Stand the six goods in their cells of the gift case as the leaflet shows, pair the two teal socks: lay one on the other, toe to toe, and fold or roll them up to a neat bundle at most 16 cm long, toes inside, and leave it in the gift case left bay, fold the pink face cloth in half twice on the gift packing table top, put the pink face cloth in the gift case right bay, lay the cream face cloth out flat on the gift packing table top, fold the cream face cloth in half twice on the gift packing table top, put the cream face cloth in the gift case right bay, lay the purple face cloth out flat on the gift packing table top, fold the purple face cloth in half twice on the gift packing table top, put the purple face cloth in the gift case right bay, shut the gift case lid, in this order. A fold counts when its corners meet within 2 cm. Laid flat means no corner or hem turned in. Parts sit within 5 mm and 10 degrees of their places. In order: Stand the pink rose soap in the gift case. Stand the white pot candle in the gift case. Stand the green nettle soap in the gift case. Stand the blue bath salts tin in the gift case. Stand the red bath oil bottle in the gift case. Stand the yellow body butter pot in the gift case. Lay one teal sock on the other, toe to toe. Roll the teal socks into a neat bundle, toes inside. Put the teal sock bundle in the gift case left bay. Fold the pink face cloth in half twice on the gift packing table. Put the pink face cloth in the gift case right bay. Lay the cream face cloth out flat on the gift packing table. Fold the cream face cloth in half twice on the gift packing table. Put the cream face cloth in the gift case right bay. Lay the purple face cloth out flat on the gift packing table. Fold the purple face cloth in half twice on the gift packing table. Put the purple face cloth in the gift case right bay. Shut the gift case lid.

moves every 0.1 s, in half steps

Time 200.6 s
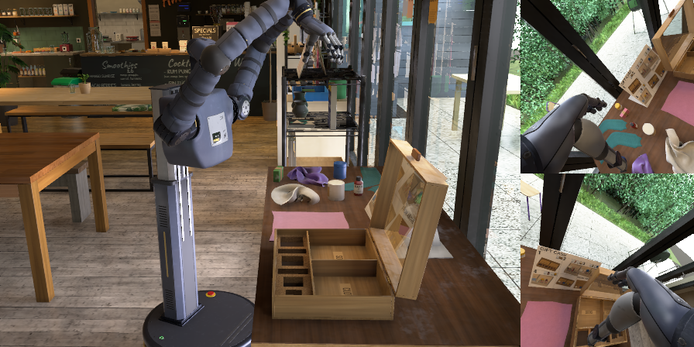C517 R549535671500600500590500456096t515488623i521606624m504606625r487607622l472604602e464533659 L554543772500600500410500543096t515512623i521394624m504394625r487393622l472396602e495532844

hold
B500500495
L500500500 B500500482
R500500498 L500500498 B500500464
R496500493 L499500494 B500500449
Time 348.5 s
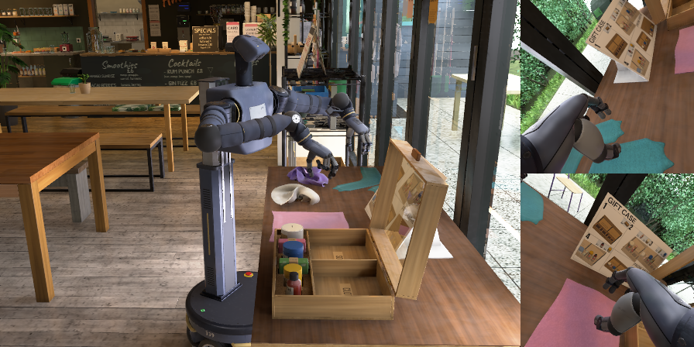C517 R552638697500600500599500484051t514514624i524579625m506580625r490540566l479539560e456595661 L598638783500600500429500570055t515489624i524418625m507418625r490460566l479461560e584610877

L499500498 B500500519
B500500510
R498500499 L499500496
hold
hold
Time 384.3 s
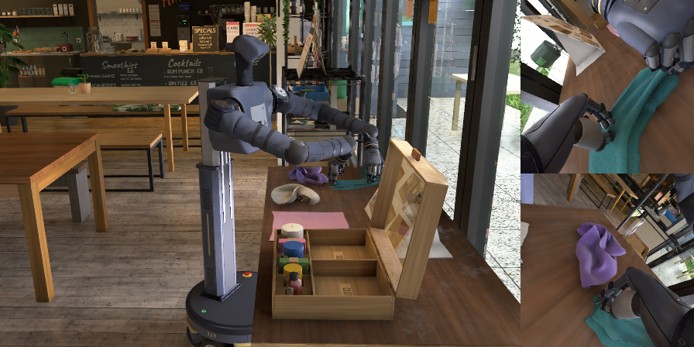C517 R575678794500600500473500596000t514540625i525549625m505553626r490543556l478542551e529623717 L617679806500600500495500600006t515464624i524443626m506443625r490460565l478461559e572618892

Rt501488499i499515500m501513499r500499506l501498507
Rt501486500i500516501m500513500r500499504l500498505
Rt501486500i499513500m500511501l500499503
Rt500494500i500505500m500504501r500500502l500500502
Rt500499500
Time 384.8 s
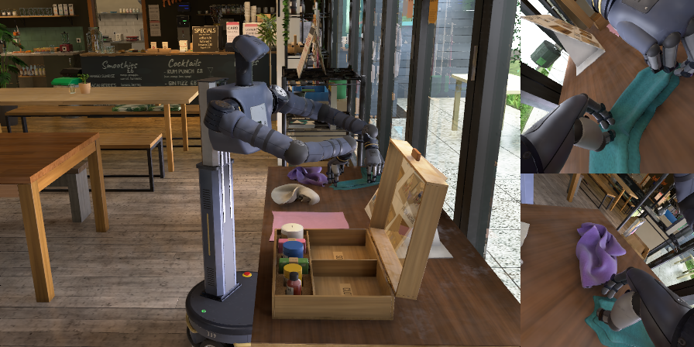C517 R575678794500600500473500596026t515526624i524567626m506568626r490541563l478539557e529623717 L617679806500600500495500600006t515464624i524443626m506443625r490460565l478461559e572618892

Rm500499500r500500502
Rr500500502l500500501
Rl500500501
Rr500499501
Rr500499501
R500498500t500496500i500504500m500504500 Lt500501500
R500488500t500488500i500512500m500512500 L500494498t500506501i500495501m500495501
R500474500t500488500i500512500m500512500e507480494 L500486500t500515501i500485501m500485501
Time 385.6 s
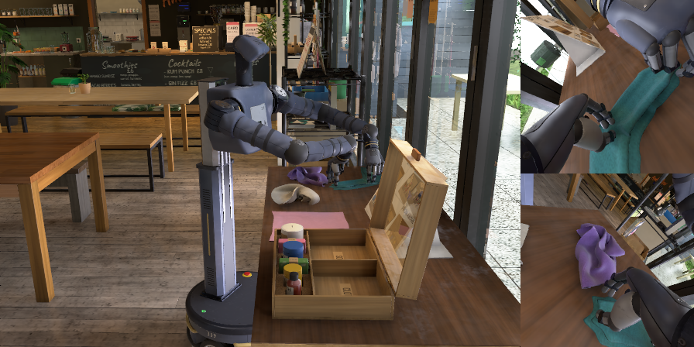C517 R575677794500600500473500596033t515523624i524571626m506571625r490540566l478540559e529623717 L617679806500600500495500600008t515465624i524442626m506442625r490460565l478461559e572618892

R500458498500504500500t500491500 L500476500t500520500i500480500m500480500r500500501l501500501
R500452498500510500500 L500468500t500517500i500483499m500483500
R501464496500520500500 L501462506
R502480493500530502500 L501460514m500496500
R500488494500534502500 L504468526
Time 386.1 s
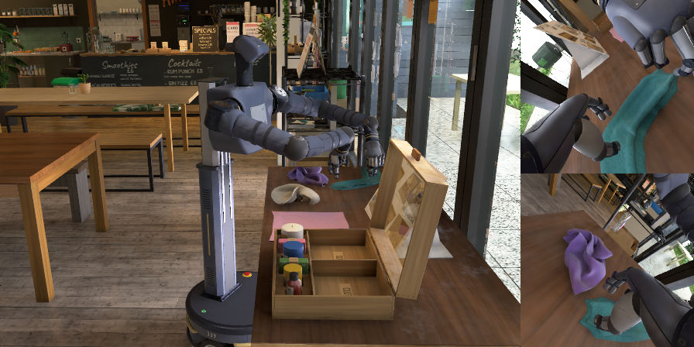C517 R575668793500600500490500600050t515514624i524579626m506579625r490540566l478540559e529618711 L618669808500600500495500600050t515486625i524421625m506421626r490460566l479461560e571615894

R500490494500534500500 L507476535
R500490494500534500500 L507482544
R502490493500534500500e491482473 L507484544
R503490495500534500500 L507484544
R502490493500534500500 L507484544
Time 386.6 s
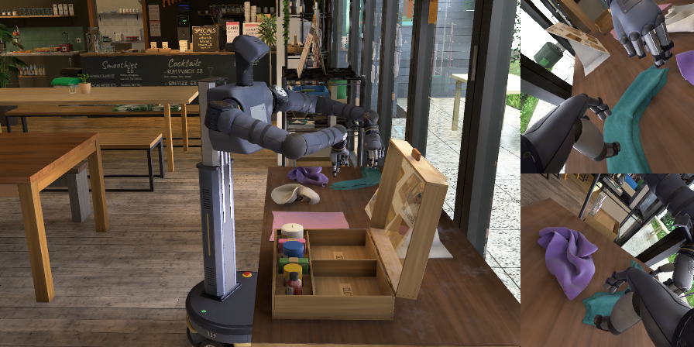C517 R576665792500600500523500597050t515514624i524579626m506579625r490540566l478540559e527614704 L620664819500600500495500600050t515486625i524421625m506420626r490460566l479461560e567610900

R502490493500534500500 L507486544
R502490493500534500500 L509486543
R500490494500534500500 L509484543
R500490494500534500500 L507484544
R502490493500534500500 L507484544
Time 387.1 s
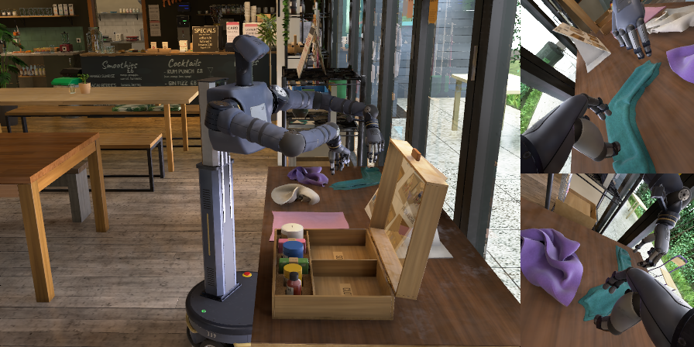C517 R577663790500600500552500585050t515514624i524579626m506579625r490540566l478540559e525611700 L622660831500600500495500600050t515486625i524421625m506420626r490460566l479461560e563605905

R502490493500534500500 L507484544
R502490493500534500500e498488492 L509486543
R500490494500532500500 L506486542
R501490496500528500500 L505488536
R501494496500524500500 L505490530
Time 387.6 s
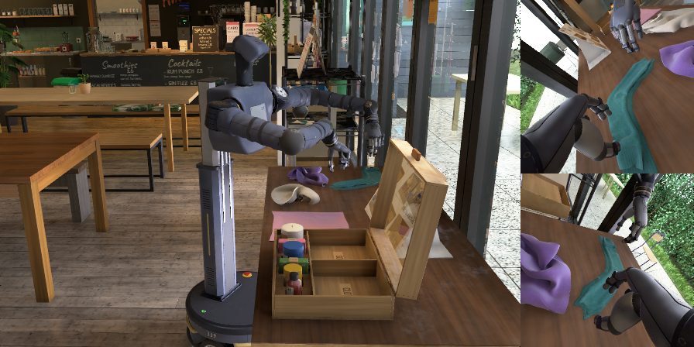C517 R577660788500600500575500566050t515514624i524579626m506579625r490540566l478540559e525609699 L624657842500600500494500600050t515486625i524421625m506420626r490460566l479461560e560601908

R501496498500516500500 L505492521
R500498498500510500500 L503494512
R500498498 L501498506
hold
hold
hold
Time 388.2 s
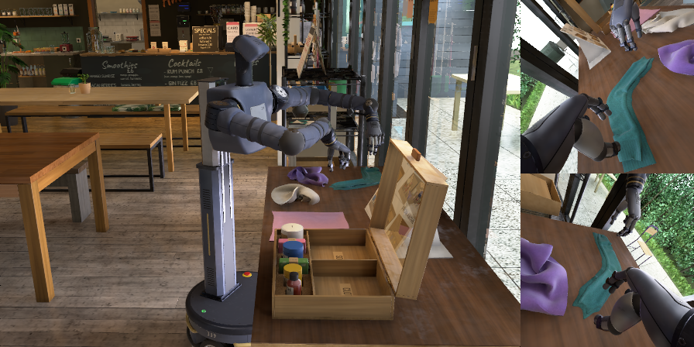C517 R577659788500600500579500561050t515514624i524579626m506579625r490540566l478540559e525609699 L624656845500600500495500600050t515486625i524421625m506420626r490460566l479461560e559600909

R502504501500502500500t500503500i500499500m500499500
R503506503500504500500t500508499i499496499m500497499r500500499
R505510505500506500500t500504500i500496500m500496500r500500501
R507514504500508500500t500505500m500497500r500500501
R510520506500510498500t501511498i500495499m500494499r500500498l501500498
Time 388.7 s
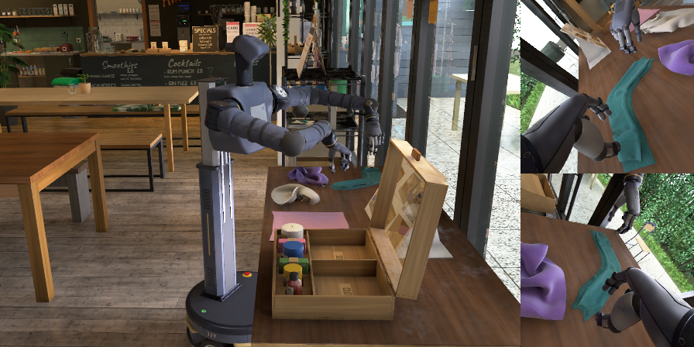C517 R579662789500600500582500558041t515520624i524576625m506576625r490540566l478540559e526611701 L624656845500600500495500600050t515486625i524421625m506420626r490460566l479461560e559600909

R512522507501512498500t500501500i500499500m500499500r500500499l501499500
R512522507502514500500t500497500r500500501
R512522507500514500500t499493501r500500501
R513522509500514498500r500500501l500500501
R515522509501514498500
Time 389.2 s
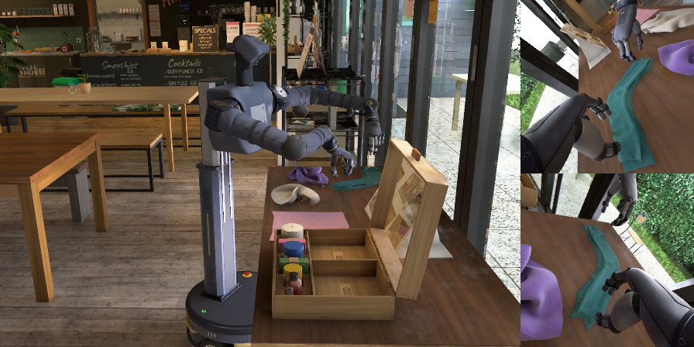C517 R583668791501600501589498546040t515520624i524575625m506575625r490540566l479539559e527616705 L624656845500600500495500600050t515486625i524421625m506420626r490460566l479461560e559600909

R512522507501512498500
R510526508500512498500
R507530504e501514514
R503534503500504500500e500512508
R502530500
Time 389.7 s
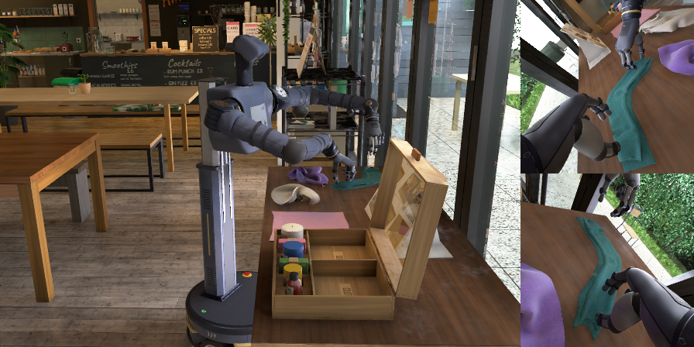C517 R585675793502600501592498539040t515519624i524575625m506575625r490540566l479539560e527620709 L624656845500600500495500600050t515486625i524421625m506420626r490460566l479461560e559600909

R500524500
R500516500
R500510500
R500504498
hold
hold
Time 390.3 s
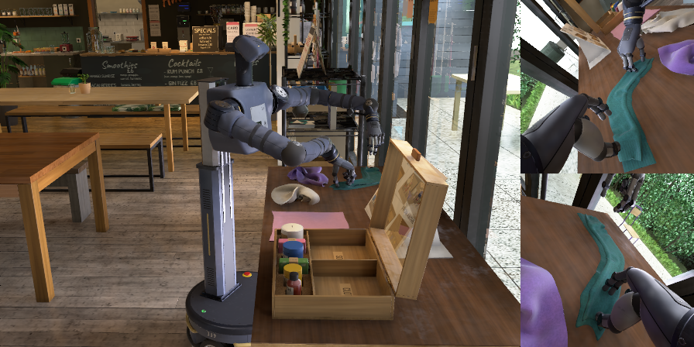C517 R585679792502600501592498539040t515519624i524575625m506575625r490540566l479539560e526622709 L624656845500600500495500600050t515486625i524421625m506420626r490460566l479461560e559600909

R500500500
Rt500504500i500496500m500496500
R502500501t500505500i500495500m500495500
R504500501i500495500
R505500503t500504500i500495500m500495500
R505500503t500504500i500495500m500495500
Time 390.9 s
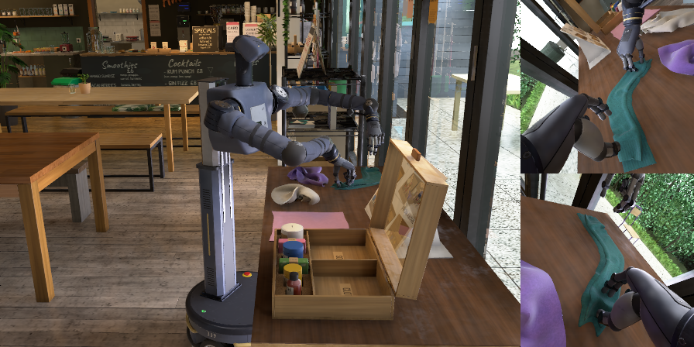C517 R586679793502600501592498539029t515524624i524568625m506569625r490540566l479539560e527622710 L624656845500600500495500600050t515486625i524421625m506420626r490460566l479461560e559600909

R507500502t500504500i500495500m500495500
R507500502t500504500i500495500m500495500
R505500503t500504500i500495500m500495500
R505500503t500504500i500495500m500495500
R505500503t500504500i500494500m500495500
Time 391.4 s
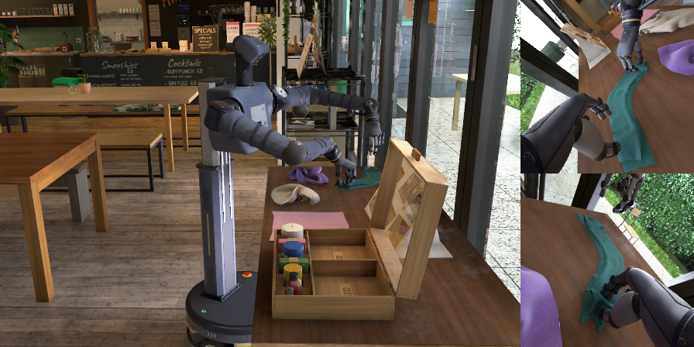C517 R587679794502600501592498539018t515529624i524562626m506562625r490540566l479539560e527622711 L624656845500600500495500600050t515486625i524421625m506420626r490460566l479461560e559600909

R507500502t500505500i500494500m500495500
R506500500t500505500i500494500m500495500
R504500501t500505500i500494500m500495500
R505500503t500505500i500494500m500495500
R507500502t500506499i500493499m500494499
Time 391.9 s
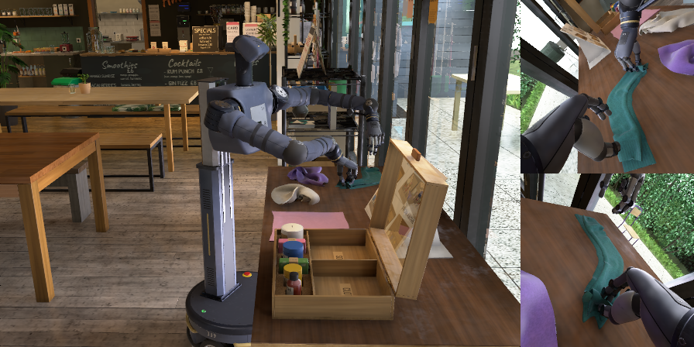C517 R589679794502600501592498539005t515534625i524553626m506555626r490540566l479539560e528622713 L624656845500600500495500600050t515486625i524421625m506420626r490460566l479461560e559600909

R507500502t500507499i499493498m500494499
Rt500503499m500494499e497512505
R502500501m500493499
Rt500508498i499497499m500497498
R500502500t501516495i498494498m499494496r500500498l500501498
Rt502524492i497491496m499492494r500500497l501500497
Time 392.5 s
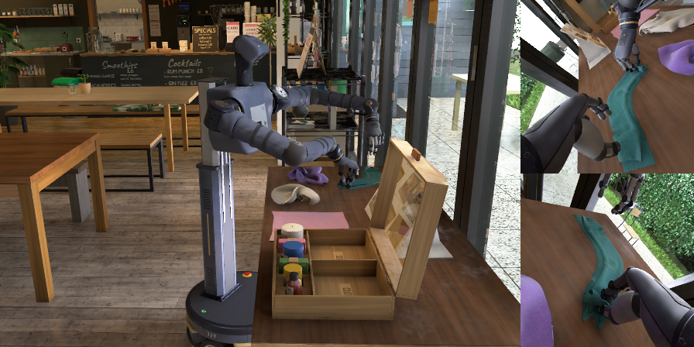C517 R590679795502600501592498539003t516533625i525551626m507552626r490540566l479539559e528624714 L624656845500600500495500600050t515486625i524421625m506420626r490460566l479461560e559600909

Rt502525491i496489496m499489494
Rr500500497l501500497
Rr500500497
Rt502525491i497488495l500500498
Rr500500497l500500498
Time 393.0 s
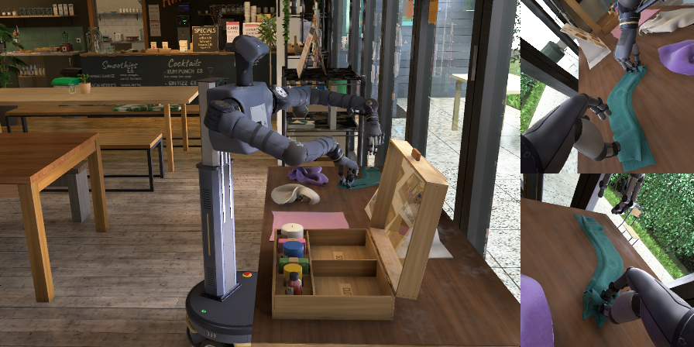C517 R590679795502600501592498539002t516534625i524550626m508552626r490540561l479539555e528624714 L624656845500600500495500600050t515486625i524421625m506420626r490460566l479461560e559600909

R500496500l500500498
R500492500r500501497l500501498
R502484501l500501498e500500502
R505476503500500502500t501526490m497488494r500501498e504498507
R509470504499500504500l500501499e509488510
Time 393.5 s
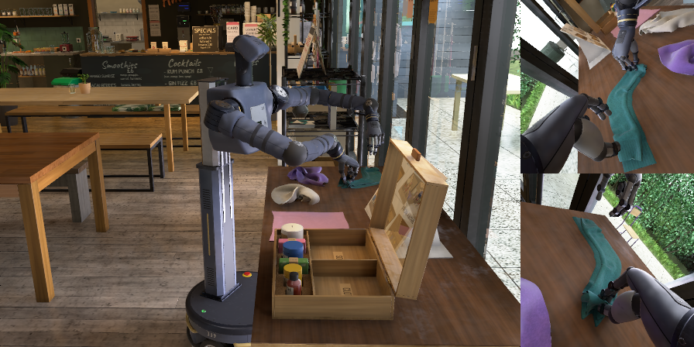C517 R591676795501600501592498539002t516534625i526550626m508552626r490541558l479540552e528623714 L624656845500600500495500600050t515486625i524421625m506420626r490460566l479461560e559600909

R516466506497500505500r499501499l500501499
R523468509496500507500r499501499
R530470511496500509500l500501499
R532474513495500512500r500501499
R534476514495500512500
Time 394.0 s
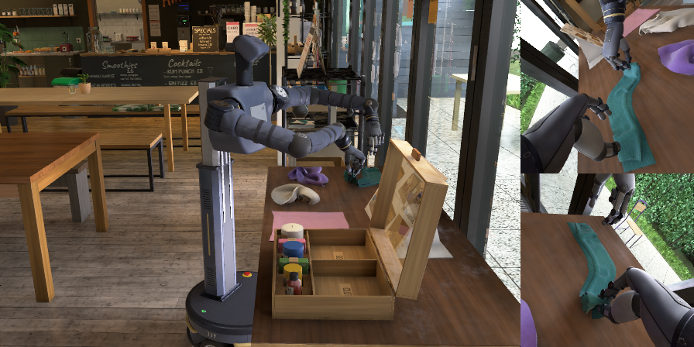C517 R597668797494600497592507539002t516534625i526550626m507552626r490542556l478542551e533617721 L624656845500600500495500600050t515486625i524421625m506420626r490460566l479461560e559600909

R532484513495500512500r500502499
R528490512496500509500
R520494507498500507500
R512496505
R507496502
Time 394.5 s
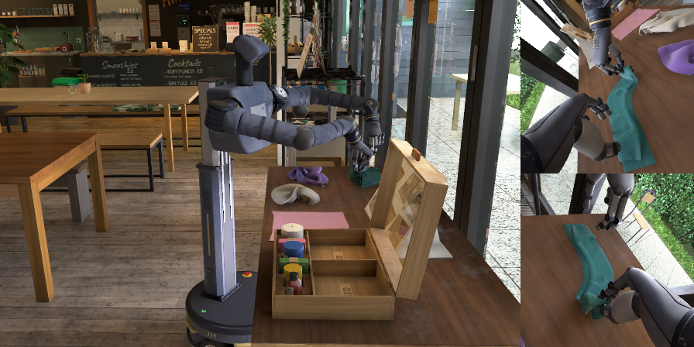C517 R603665800486599494591516538002t516534625i526550626m507552626r490543556l478542551e536613731 L625656845500600500495500600050t515486625i524421625m506420626r490460566l479461560e559600909

R502498500500500500500
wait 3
R500500500
hold
R502500501499500502500
R507500502
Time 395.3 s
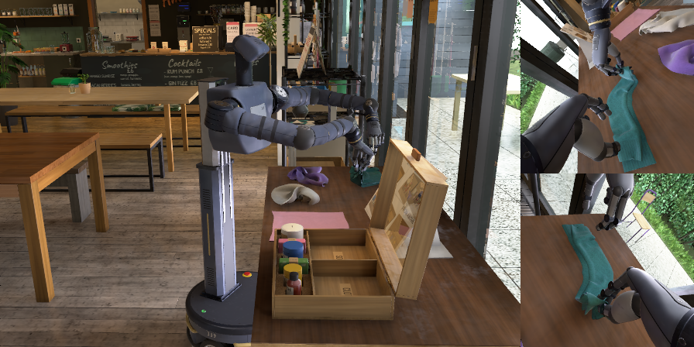C517 R604665800485599494591517538002t516534625i526550626m507552626r490543556l478542551e537613732 L624656845500600500495500600050t515486625i524421625m506420626r490460566l479461560e559600909

R512498505499500504500
R518500506498500507500e508482533
R516500506497500505500e507480529
hold
hold
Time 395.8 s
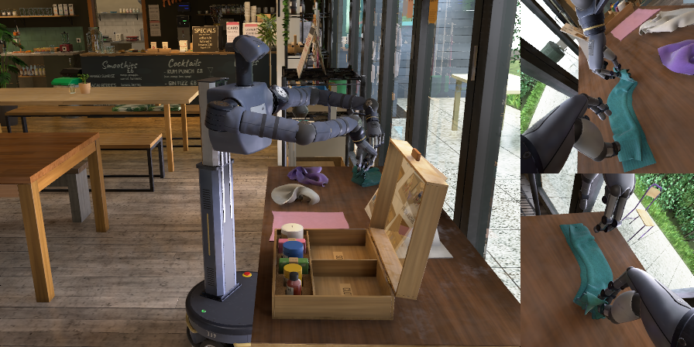C517 R607665802481598492590521538002t516534625i526550626m507552626r490543556l478542551e538610738 L625656845500600500495500600050t515486625i524421625m506420626r490460566l479461560e559600909

hold
hold
hold
hold
hold
